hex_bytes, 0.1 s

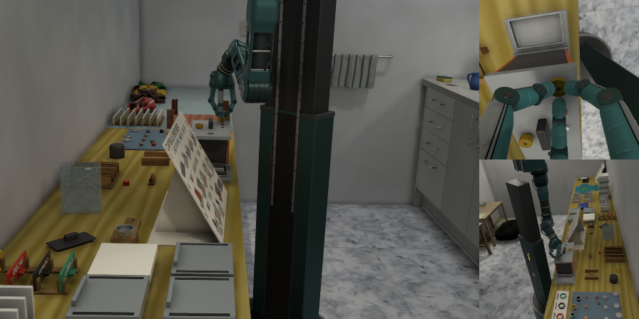R -52 427 2126, 1 100 -1, 82 -1 -57, 15, tips 0 -15 152, 14 8 153, -14 8 152. Base. Camera 620, 1 27 96, 100 -3 0

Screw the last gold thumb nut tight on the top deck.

802801812804803545E448008008007F27F77F3800800800800800800
